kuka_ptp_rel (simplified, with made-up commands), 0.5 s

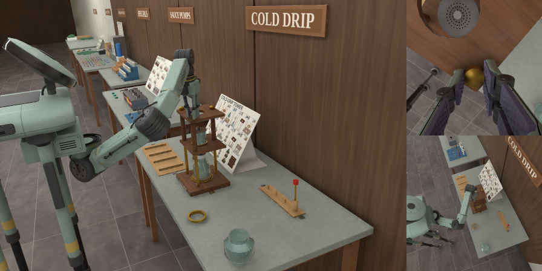R joints 48 119 -63 86 -62 112 15, 686 31 392, 6 2 -100, 60 -80 2, 24. Torso joints 600. Base. Camera 212 -1287 854, 34 86 -38, 92 -39 -7

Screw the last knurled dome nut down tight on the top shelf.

PTP_REL {A1 1.41, A2 2.86, A3 -2.58, A4 -0.28, A5 2.83, A6 -2.43, A7 51.03}
GRIP(15.7)
